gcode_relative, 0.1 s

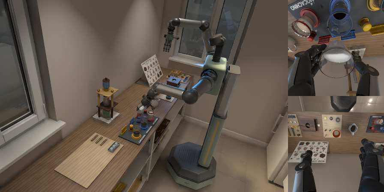R 525 -193 562, 0 0 -100, 0 100 0, 126, tips 0 -75 145, 23 74 147, 0 74 147, -23 74 147. L 546 406 196, 43 -21 -88, 43 90 -1, 65, tips 0 43 145, 23 -32 146, 0 -40 147, -23 -32 146. Base. Camera 80 1793 1198, 27 -81 -52, -93 -36 9

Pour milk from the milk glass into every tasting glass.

T2 G91 G1 X0.0 Y0.0 Z0.0 A0.0 B0.0 C0.0 S50.2
